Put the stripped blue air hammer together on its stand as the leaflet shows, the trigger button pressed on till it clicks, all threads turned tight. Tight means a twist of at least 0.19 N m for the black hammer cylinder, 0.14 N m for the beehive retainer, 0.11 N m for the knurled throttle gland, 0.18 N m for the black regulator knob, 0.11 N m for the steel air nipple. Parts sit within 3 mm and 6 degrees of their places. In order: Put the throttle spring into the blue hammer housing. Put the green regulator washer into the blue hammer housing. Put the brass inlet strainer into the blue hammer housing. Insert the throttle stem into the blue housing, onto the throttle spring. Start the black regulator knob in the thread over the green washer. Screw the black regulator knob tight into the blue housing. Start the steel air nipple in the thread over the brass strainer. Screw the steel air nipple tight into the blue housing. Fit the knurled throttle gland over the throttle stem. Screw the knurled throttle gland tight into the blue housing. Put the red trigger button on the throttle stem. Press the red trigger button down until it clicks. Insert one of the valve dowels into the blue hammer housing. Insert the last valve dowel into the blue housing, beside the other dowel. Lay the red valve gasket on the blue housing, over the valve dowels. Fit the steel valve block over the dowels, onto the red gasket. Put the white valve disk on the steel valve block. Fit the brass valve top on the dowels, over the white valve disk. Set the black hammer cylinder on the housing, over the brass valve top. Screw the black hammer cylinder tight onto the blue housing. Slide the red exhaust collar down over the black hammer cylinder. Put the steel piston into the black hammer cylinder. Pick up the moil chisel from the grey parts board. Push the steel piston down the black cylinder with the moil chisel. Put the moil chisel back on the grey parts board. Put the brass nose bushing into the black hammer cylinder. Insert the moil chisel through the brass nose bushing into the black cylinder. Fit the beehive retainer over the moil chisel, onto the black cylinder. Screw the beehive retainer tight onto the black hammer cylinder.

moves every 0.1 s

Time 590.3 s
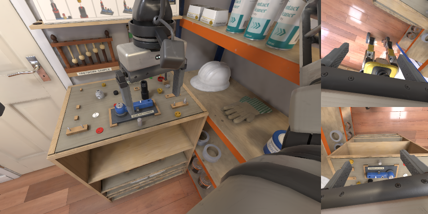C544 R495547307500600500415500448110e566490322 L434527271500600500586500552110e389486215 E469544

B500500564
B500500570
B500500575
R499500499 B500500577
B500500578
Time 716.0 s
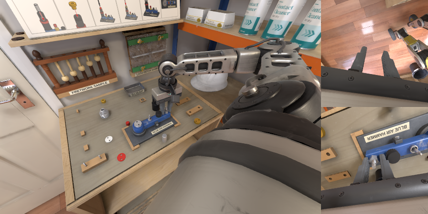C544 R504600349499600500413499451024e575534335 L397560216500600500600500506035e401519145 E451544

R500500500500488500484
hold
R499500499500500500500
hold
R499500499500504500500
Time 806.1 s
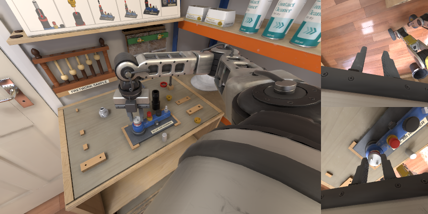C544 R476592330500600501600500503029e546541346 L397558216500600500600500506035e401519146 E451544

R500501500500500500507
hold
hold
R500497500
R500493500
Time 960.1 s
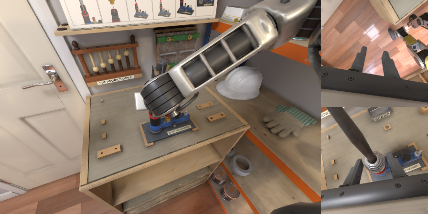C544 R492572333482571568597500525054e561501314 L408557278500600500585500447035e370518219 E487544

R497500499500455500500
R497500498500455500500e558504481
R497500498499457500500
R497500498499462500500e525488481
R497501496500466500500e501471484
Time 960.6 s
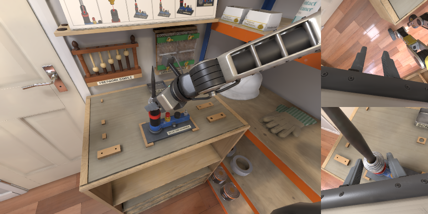C544 R491572332442572539557501582054e587500305 L408557278500600500585500447035e370518219 E487544

R498500496500473500500e486465488
R499498499500483500500e486475493
R499498502501489501500
R499500501501491500500e503504502
R499500499500491500500e510514504
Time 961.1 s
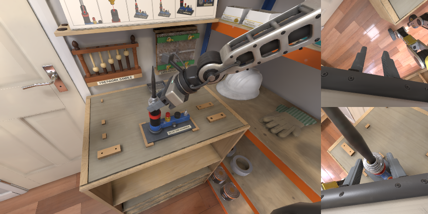C544 R491572332432571518526500597054e584491302 L408557278500600500585500447035e370518219 E487544

R498500497499491500500
R499500498500491500500
R501500499500491500500
R501500499500491500500
R500500500500491500500
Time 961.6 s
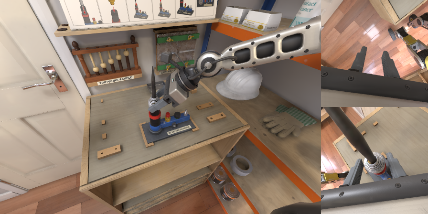C544 R491572331430571506510501600054e591504304 L408558278500600500585500447035e370518219 E487544

R500500499500488500500
R500501499500477500500
R501501498500466500500
R501500497500459500500
R500499496500457501500e465515521
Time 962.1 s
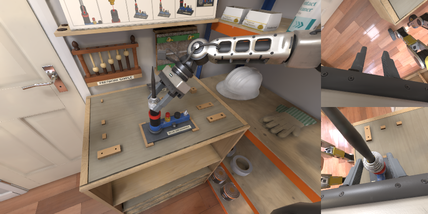C544 R491572330437571468456501590054e588518310 L408558278500600500585500447035e370518219 E487544

R500499497500470501500
R500499499500488501477
hold
hold
R500501501501500499500
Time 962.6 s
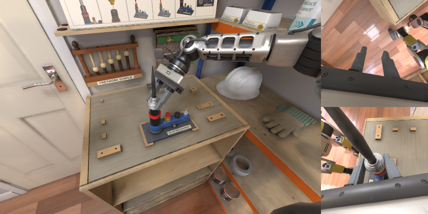C544 R491571330444570456439501580041e581520314 L408557278500600500585500447035e370518219 E487544

R500501501501501500500
R500501502501513500500
R499501503501529499500
R499502504501538499500
R500502504500539499500e523476482
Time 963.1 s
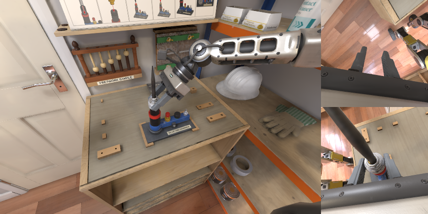C543 R490572331431571484478501598041e590517309 L408557278500600501585500447035e370518219 E487544

R500502503500535500500e512469485
R500502503500529500500
R500502502500525499500
R500502502500520499500
R501501501500513500500e475460493
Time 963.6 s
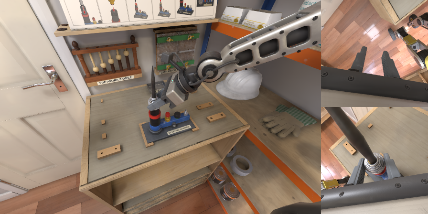C543 R491572332431571516523500597041e586495303 L408557278500600500585500447035e370518219 E487544

R501502500500508499500e485479496
R501502500499507499500e493491498
R500502499499507499500e501503501
R500502499500507499500
R501501499500507500500
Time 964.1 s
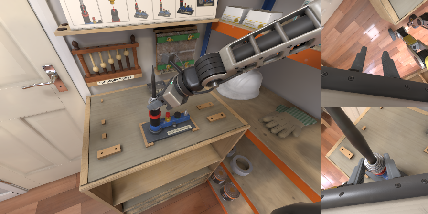C544 R491571332434571527538500592041e585493302 L408557278500600500585500447035e370518219 E487544

R501501499499507500500
R501501500500508500500
R501501500500508500500
R501502500499510499500
R501502500499521499500
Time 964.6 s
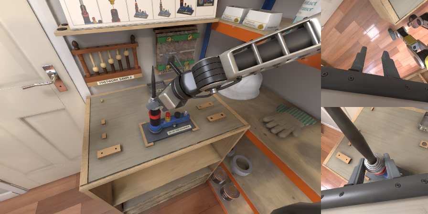C544 R491571332440571538554500584041e589501304 L408557278500600500585500447035e370518219 E487544

R502502501499533499500e482513516
R502501501500538500500
R502501500500539500500e453499520
R502501500499540501500
R502501500499537501500
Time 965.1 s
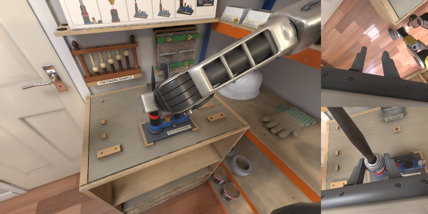C544 R492572333477570568595500532042e571504313 L408557278500600500585500447035e370518219 E487544

R501501499499525500500
R500501500498514501500
R500501500499510501500
R500501499499510501500e486498501
R500501498499510501500
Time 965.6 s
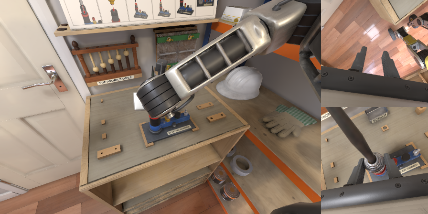C544 R493572333492570571599500511042e560504315 L408557278500600500585500447035e370518219 E487544

R500501499499510500500
R500501499499512500500
R500501498499514500500
R499501497499510501500
hold
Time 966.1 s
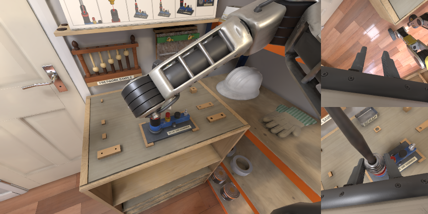C544 R493572334504570572600500494042e553504316 L408557278500600500585500447035e370518219 E487544

hold
hold
R500500500500500500500
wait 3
R499500499500500500511
hold
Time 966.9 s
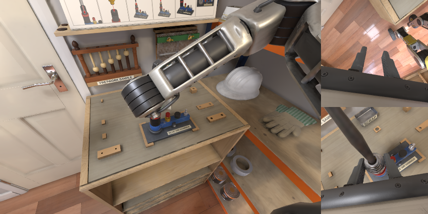C544 R493572334504570571600500494047e553505316 L408557278500600500585500447035e370518219 E487544

hold
hold
R500499499
R500496494499501500500
R499491489
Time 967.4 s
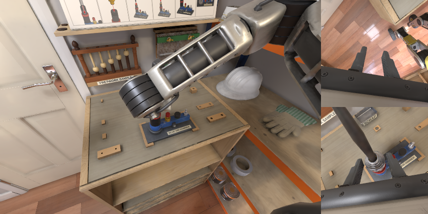C544 R493570332505570571600500493053e553504316 L408557278500600500585500447035e370518219 E487544

R497485484499500500500
R494479479
R488475476
R481471474e477481491
R474468472e470470483
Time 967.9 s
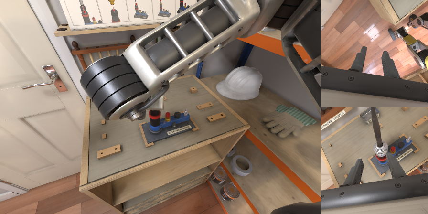C544 R486557319504571570600500493053e546497313 L408557278500600500585500447035e370518219 E487544

R470467471e467468478
R470467472e470467473
R474471476e476473475
R481480483e483484483
R489488490
